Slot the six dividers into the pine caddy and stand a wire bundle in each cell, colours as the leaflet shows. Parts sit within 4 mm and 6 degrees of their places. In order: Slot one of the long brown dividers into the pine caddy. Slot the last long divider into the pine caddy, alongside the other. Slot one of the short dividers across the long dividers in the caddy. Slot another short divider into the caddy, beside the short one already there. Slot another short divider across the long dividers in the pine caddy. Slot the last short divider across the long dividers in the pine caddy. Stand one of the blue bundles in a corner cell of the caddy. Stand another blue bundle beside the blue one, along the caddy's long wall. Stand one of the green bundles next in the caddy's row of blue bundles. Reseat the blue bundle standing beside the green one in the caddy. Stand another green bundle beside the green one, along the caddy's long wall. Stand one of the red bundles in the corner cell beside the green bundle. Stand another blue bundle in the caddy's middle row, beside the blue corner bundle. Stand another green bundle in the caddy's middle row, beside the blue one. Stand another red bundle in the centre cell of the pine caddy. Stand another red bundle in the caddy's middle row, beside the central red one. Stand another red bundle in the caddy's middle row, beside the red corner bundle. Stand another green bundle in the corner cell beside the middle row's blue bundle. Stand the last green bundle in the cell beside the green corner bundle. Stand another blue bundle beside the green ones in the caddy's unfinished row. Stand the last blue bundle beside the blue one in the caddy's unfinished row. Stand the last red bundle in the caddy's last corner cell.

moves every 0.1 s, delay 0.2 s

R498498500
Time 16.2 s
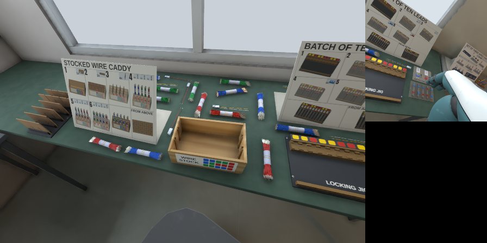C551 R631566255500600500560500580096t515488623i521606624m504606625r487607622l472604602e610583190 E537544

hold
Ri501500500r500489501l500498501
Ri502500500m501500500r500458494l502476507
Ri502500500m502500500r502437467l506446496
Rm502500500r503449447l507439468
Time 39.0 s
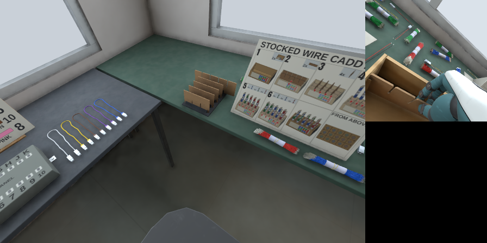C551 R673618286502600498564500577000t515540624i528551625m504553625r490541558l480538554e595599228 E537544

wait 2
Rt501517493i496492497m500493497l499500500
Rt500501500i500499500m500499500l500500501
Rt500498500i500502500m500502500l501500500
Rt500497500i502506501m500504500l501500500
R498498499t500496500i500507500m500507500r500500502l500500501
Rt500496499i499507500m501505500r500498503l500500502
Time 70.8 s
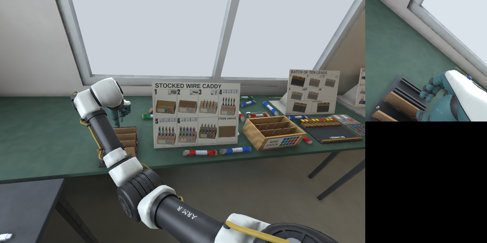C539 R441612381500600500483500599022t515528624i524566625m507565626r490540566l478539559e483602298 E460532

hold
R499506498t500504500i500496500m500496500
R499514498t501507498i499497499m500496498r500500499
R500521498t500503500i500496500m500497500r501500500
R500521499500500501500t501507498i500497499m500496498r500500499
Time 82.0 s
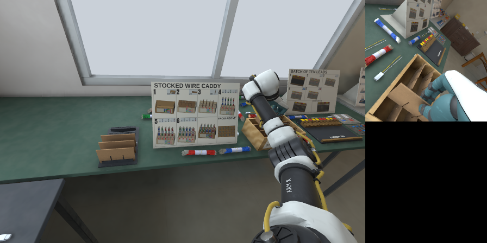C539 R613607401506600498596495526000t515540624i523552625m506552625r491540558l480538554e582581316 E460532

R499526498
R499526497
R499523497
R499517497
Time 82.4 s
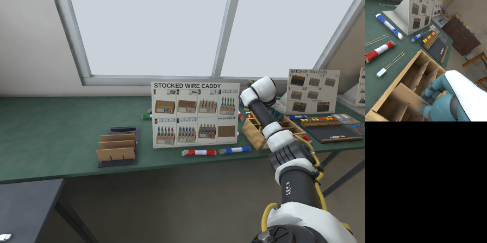C539 R613616401506600498596495526000t515540624i523552625m506552625r491540558l480538554e583585314 E460532

R499512497
hold
R500500497
hold
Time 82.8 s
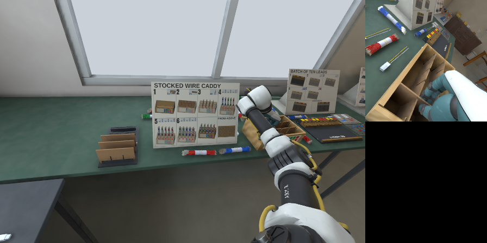C539 R613623401506600498596495526000t515540624i523553625m506552625r491540558l480538554e583587313 E460532

hold
Rt502516494i499492497m499493497l499500500
Rt501500500i500499500m500499500l500500501
Rt500498500i500502500m500502500l501500500
Rt500496500i500504500m500504500l501500500
Rt500495500i500506500m500507500r500500502l500500501
Rt500495500m500506500r500500504
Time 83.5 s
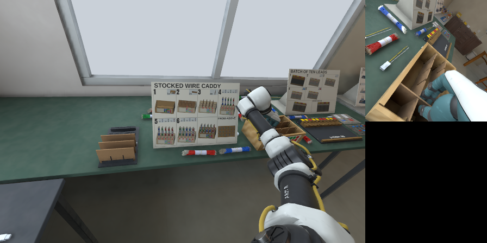C539 R613623401506600498596495526001t515538624i523554626m506554625r491540558l480538554e583587313 E460532

Rt500498500r500499504l500501504
Ri501501500m500501500r499501504
Rr499501504
hold
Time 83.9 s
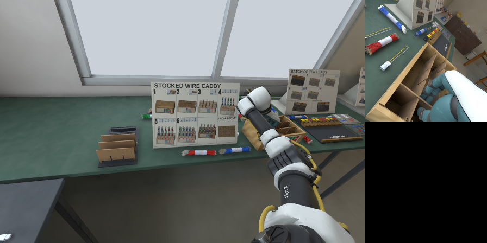C539 R613623401506600498596495526011t515534624i523560626m506560625r491539562l479538557e583587313 E460532

Rr500500502l500500501
Rl500500501
Rr500500501
R500496498t500494500i500506500m500505500
R500487498
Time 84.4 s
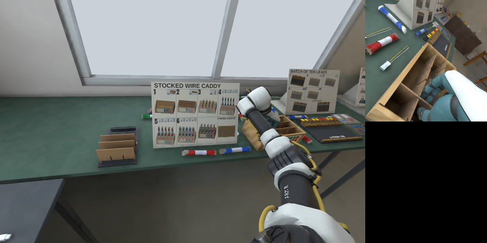C539 R613623401506600498596495526011t515534624i524560626m506560625r490540566l479539559e583587313 E460532

R499476497
R495463498500498496500
R488455498500496492500
R474455500500493488500
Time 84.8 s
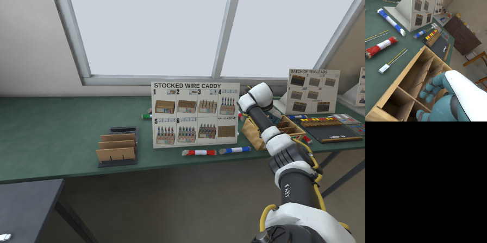C539 R613615401507600498596493527022t515528624i524566626m506565625r490540566l479539559e583585314 E460532

R462458500500491485500
R451465500500490484500
R446472499501489486500
R443480497501489488500
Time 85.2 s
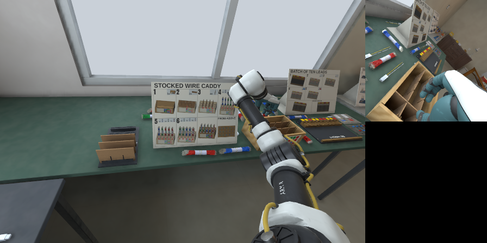C539 R599598402527596500589475537022t515528624i524566626m506565625r490540566l479539559e575589318 E460532

R441484495502490490500
R441487494502490493500
R440489493502490495500
R440491491501490496500
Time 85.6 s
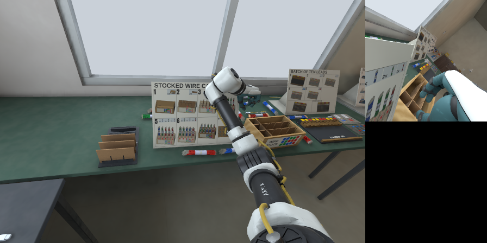C539 R577592401540592507579462549022t515528624i524566626m506565625r490540566l479539559e560598320 E460532

R441493490501490498500
R442494489501490500500
R443494488500490501500
R442495486499489503500
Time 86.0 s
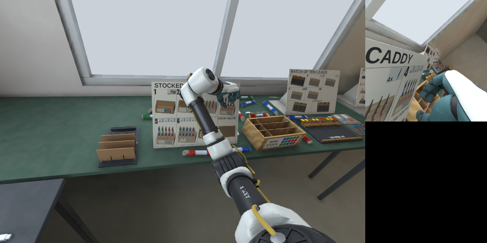C539 R553589398541590515569459559022t515528624i524566626m506565625r490540566l479539559e542605320 E460532

R443496486499489504500
R444498485498488505500
R444499485497488506500
R445500485497487507500
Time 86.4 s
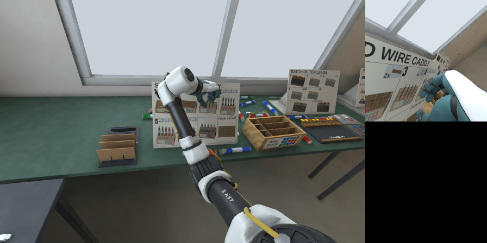C539 R529588393534592519561463570022t515528624i524566626m506565625r490540566l479539559e523609317 E460532

R444501485496486507500
R444502484495486507500
R445502484494485507500
R445504484494484507500
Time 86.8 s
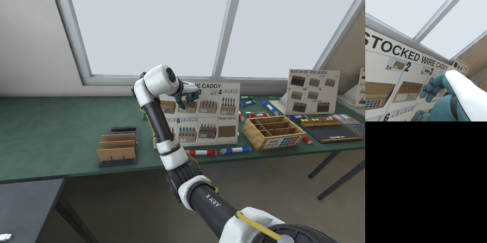C539 R506589388522596519550472582022t515528624i524566626m506565625r490540566l479539559e507609311 E460532

R445505484494484506500
R445508483495484505500
R445509483495483505500
R445511484494482505500
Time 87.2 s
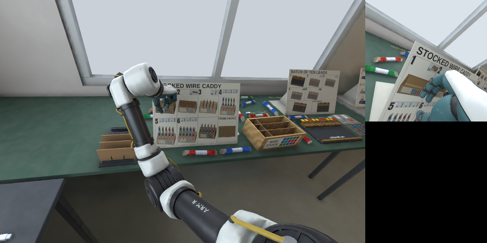C539 R483592381510598515532483593022t515528624i524566626m506565625r490540566l479539559e494607304 E460532

R447512485494482505500
R448517484495482504500
R450520484495482503500
R456523486495483502500
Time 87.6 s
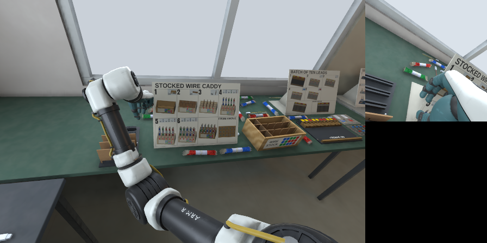C539 R457600374500600507504493600022t515528624i524566626m506565625r490540566l479539559e485606297 E460532

R464524489496485501500
R475524492497489500500
R484519494497492499500
R492511496
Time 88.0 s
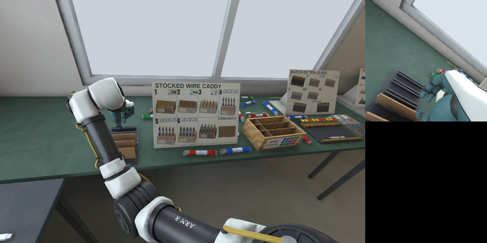C539 R445609371499600501487498599022t515528624i524566626m506565625r490540566l479539559e482607291 E460532

hold
hold
hold
hold
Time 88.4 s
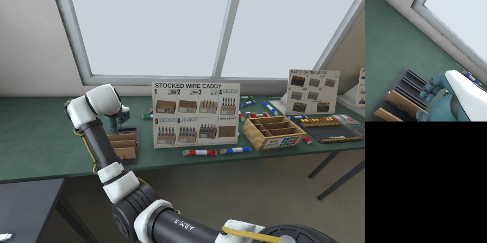C539 R443612370500600500483500599022t515528624i524566626m506565625r490540566l479539559e482608290 E460532

hold
R501498501
hold
R500497500
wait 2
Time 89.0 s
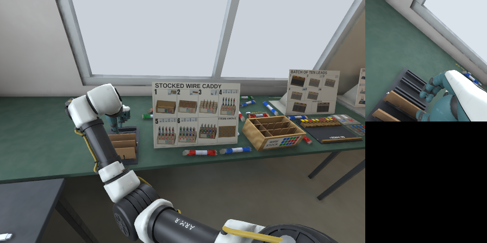C539 R443612371500600500483500599022t515528624i524566626m506565625r490540566l479539559e482608291 E460532

hold
R500507499t500503500i500498500m500499500
R499515500t501512497i499493498m500494498r500500498l500501499
R499522500t500504499i499497499m500498499r500499500l500501500
R500521499501499500500t501512497i499493498m500493498r500500498l500501499
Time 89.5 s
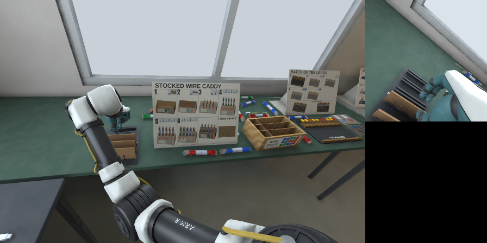C539 R443615371500600500483500599017t515532624i524563625m506563625r490540566l479539559e483609290 E460532

R500519498t500498501i500501501m500500501r500500501l500500501
R500513499t501508498i500496499m500496499r500501499l501500499
R500506499t499493502i501504501m500503501r500500502l501499501
Rt500502500i500498500m500498500r500500499l501500500
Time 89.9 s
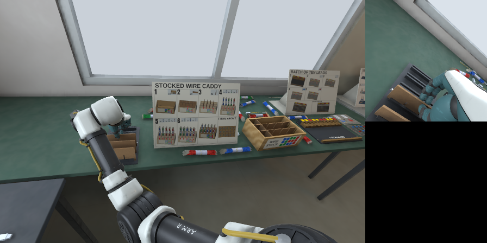C539 R443623371500600500482500598007t516538622i523560625m506559624r490540565l478539559e485613288 E460532

Rt499493502i501502501m500503501r500500501l500500501
hold
Rm500502501
Rt500503501i500496501m500496501
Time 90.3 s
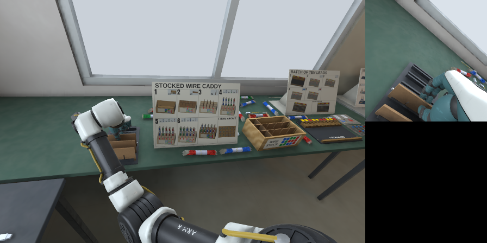C539 R443624371500600500482500598011t515534624i524560625m506561625r490540566l479539559e485613288 E460532

Ri500496500
Ri500494500m500495500
Rt500505500i500494500m500494500
Rt500505500i500495500m500494500
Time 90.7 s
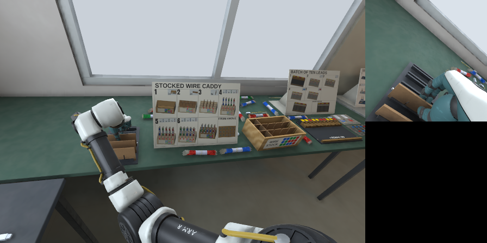C539 R443624371500600500482500598004t515537625i524556626m506556626r490540566l479539559e485613288 E460532

Rt500505500i499495500m500495500
Rt500507497i498496498m500497498
Rt502519492i497490496m499492495r500500498l500500498
Rt504530485i496485493m499487492r500500497
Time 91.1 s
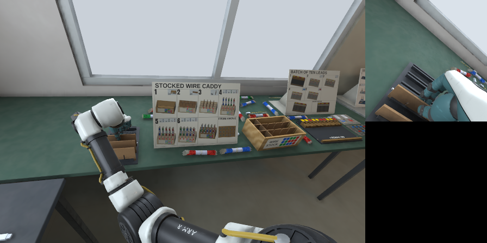C539 R443624371500600500482499598000t515538625i524553626m506553626r490540566l479539559e485613288 E460532

Rt504531484i496484492m499486491l501500497
Rt504531484i496483492m497485491r500500497
Rl502499497
hold
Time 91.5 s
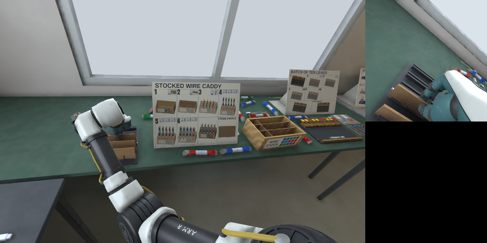C539 R443624371500600500482499598000t514540624i521552625m504552625r490540563l479539557e485613288 E460532

hold
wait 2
Ri501483492
hold
hold
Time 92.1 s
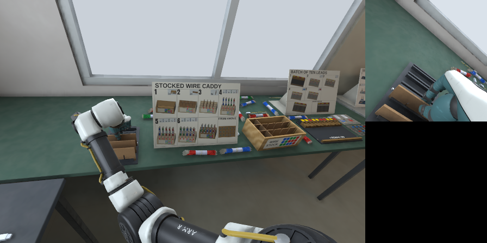C539 R443624371500600501482499598000t514540624i518551625m508552625r490540561l480538555e485613288 E460532

hold
Rl499499500
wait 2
R500487499
R500474499
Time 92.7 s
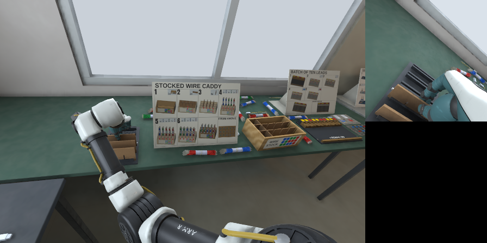C539 R443624371500600501482499598000t516540624i523551625m509552625r490540561l479538555e485613288 E460532

R499458499500500500500
R500451498
R501445501499502499500
R504444505499506499500
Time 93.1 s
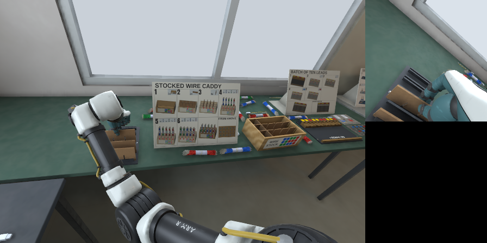C539 R443612371500600500482500598000t516540624i524551625m509552625r490540561l479537555e481607292 E460532

R510446512499512498500
R516448518499517497500
R521448522499519497500
R524450522500519498500
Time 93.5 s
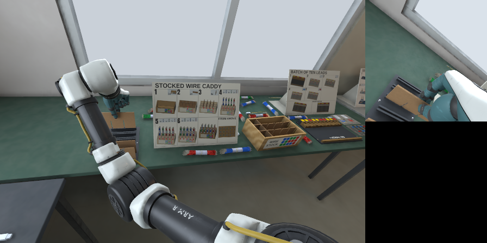C539 R446588376502600498497502600000t516540624i524551625m509552625r490540561l479537555e478591301 E460532

R523454519501518499500
R521460515501516500500
R517467511501513501500
R513475508501509501500
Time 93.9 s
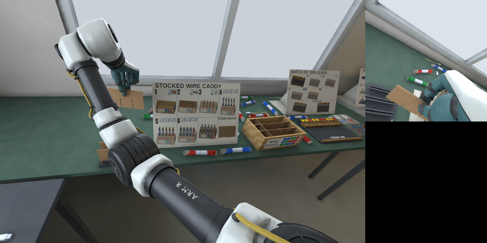C539 R455572384504600497520502598000t516540624i524551625m509552625r490540561l479537555e479573310 E460532

R507486504501505500500
hold
R500498498
hold
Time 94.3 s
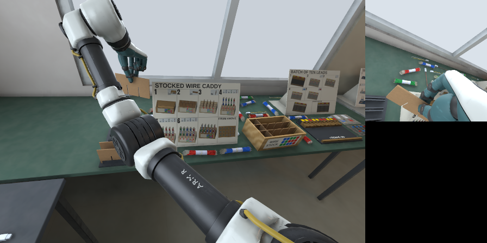C539 R459564387503600498531501595000t516540624i524551625m509552625r490540561l479537555e480567312 E460532

R500498498
hold
hold
R499499498
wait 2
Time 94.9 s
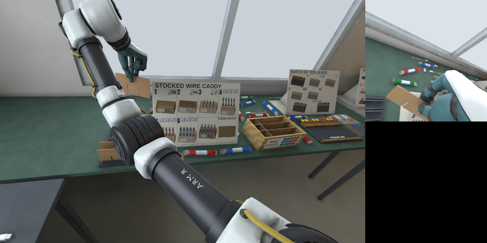C539 R459564387503600498531501595000t516540624i524551625m509552625r490540561l479537555e480567312 E460532

hold
B497499496
B487495485
B473489470
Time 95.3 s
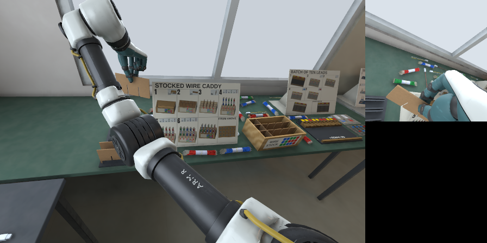C539 R459564387503600498531501595000t516540624i524551625m509552625r490540561l479537555e480567312 E460532

B461485456
R508495496 B454483447
R503498497500500501500 B451482445
B454482448
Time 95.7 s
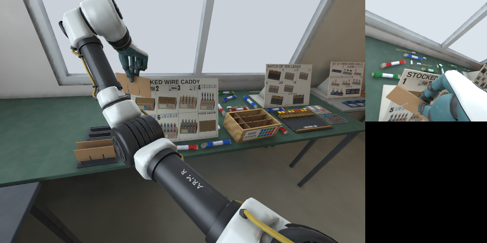C539 R460564386502600498531501595000t516540624i524551625m509552625r490540561l479537555e475568313 E460532

B463486457
B474490470
B489495486
B503494490
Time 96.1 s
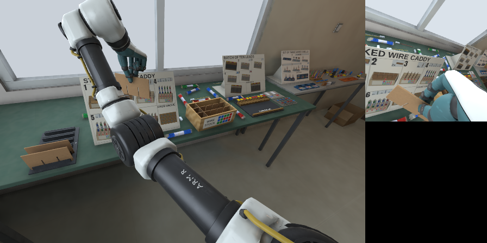C538 R458564387502600498531501595000t516540624i524551625m509552625r490540561l479537555e478568313 E460532

B515486481
B524474469
B531465458
B536459450
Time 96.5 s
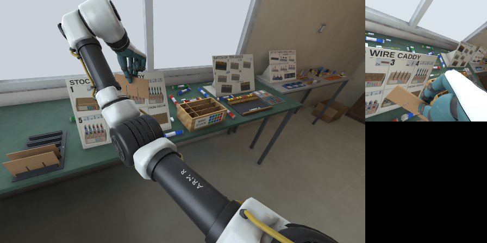C538 R459564388503600498531501595000t516540624i524551625m509552625r490540561l479537555e480568311 E460532

B536458449
B534460452
B529468460
B520478472
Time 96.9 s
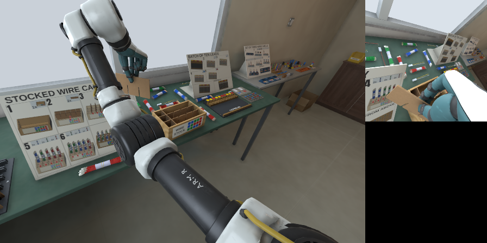C539 R459565387502600498531502595000t516540624i524551625m509552625r490540561l479537555e480568311 E460532

B510489485
hold
R499496495
hold
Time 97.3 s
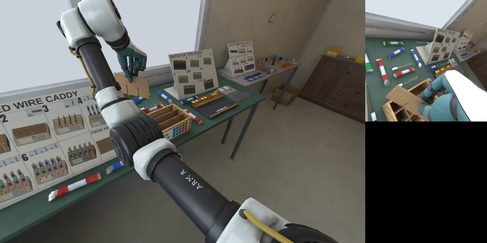C539 R459564385502600498531501595000t516540624i524551625m509552625r490540561l479537555e479568310 E460532

hold
hold
hold
hold
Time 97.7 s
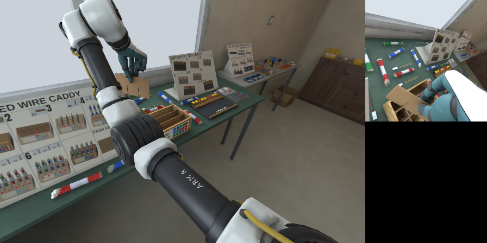C539 R459564387502600498531501595000t516540624i524551625m509552625r490540561l479537555e480568312 E460532

hold
hold
hold
R505505502501503500500
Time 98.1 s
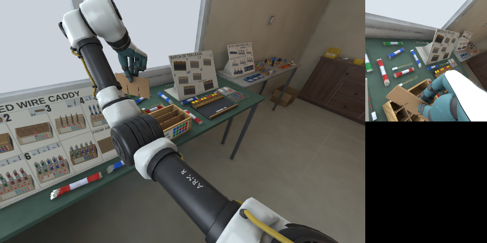C539 R459564387502600498531501595000t516540624i524551625m509552625r490540561l479537555e480568312 E460532

R510512506501506500500
R515521510501510500500
R520527513501513500500
R524534514502515500500
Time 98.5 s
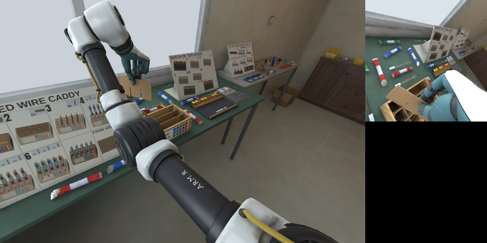C539 R463569390502600499539500592000t516540624i524551625m509552625r490540561l479537555e482571313 E460532

R527536515503516499500
R528536513503516499500
R528536512503516498500
R525533509503514498500
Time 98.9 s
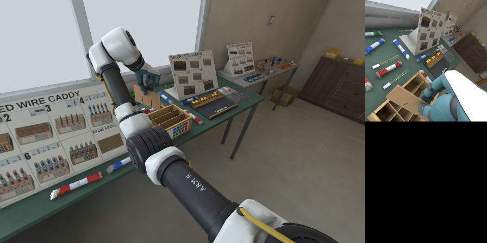C539 R475586397503600502560497580000t516540624i524551625m509552625r490540561l479537555e488581315 E460532

R521529506503512499500
R514523503502509500500
R510518502502507499500
R505509500
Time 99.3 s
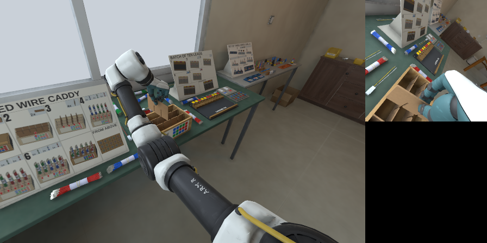C539 R482597399504600504571494570000t516540624i524551625m509552625r490540561l479537555e493588316 E460532

hold
hold
hold
hold
hold
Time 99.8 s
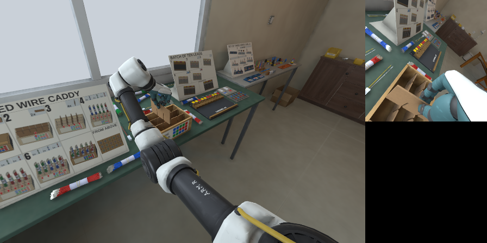C539 R483600400506600505573493568000t516540624i524551625m509552625r490540561l479537555e493590316 E460532

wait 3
R500498499500501501500
R500499499499501502500
R501500499498501502500
R502501499498502502500
R502501499498502502500
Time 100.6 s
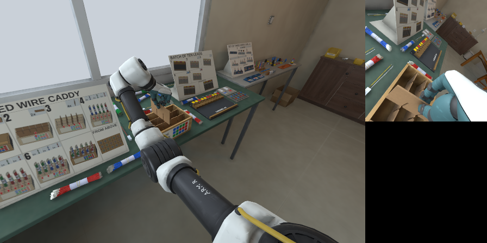C539 R483601400504600503574495567000t516540624i524551625m509552625r490540561l479537555e494589316 E460532

R501501499498502502500
R501501499
R501502499
R500504498
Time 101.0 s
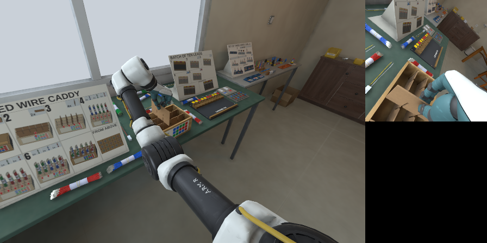C539 R484602400501600501576499565000t516540624i524551625m509552625r490540561l479537555e494588317 E460532

R500504498
R499504498
R500504499
R500503498
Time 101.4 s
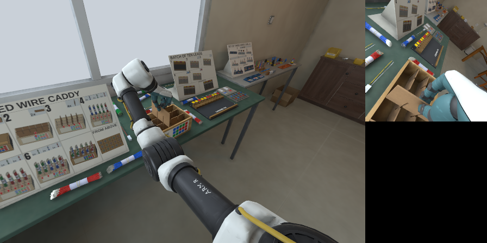C539 R484604400501600501576499565000t516540624i524551625m509552625r490540561l479537555e495589317 E460532

hold
hold
hold
R500506499
R500514499
